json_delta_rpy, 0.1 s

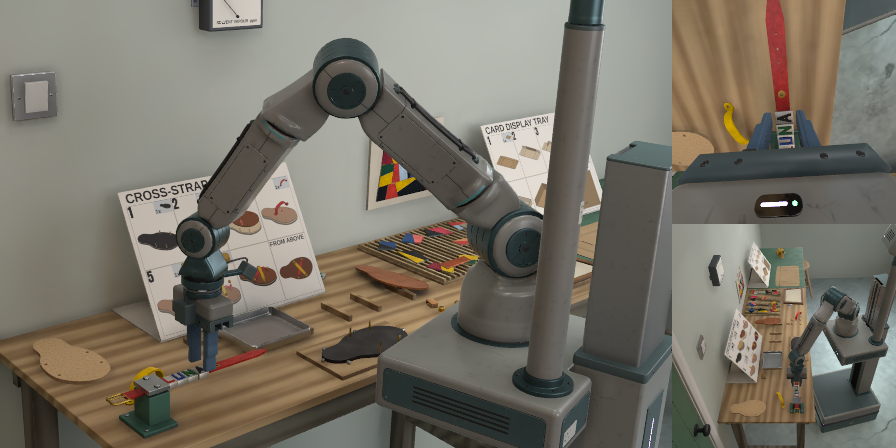R 471 281 86, 1 1 -100, -97 25 -1, 33. Base. Camera -522 1420 837, 51 -80 -32, -83 -55 4

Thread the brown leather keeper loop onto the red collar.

{"arm": {"position": {"x": -3.2, "y": -15.2, "z": 6.5}, "rotation": {"roll": 0.0, "pitch": 0.0, "yaw": -0.5}}}
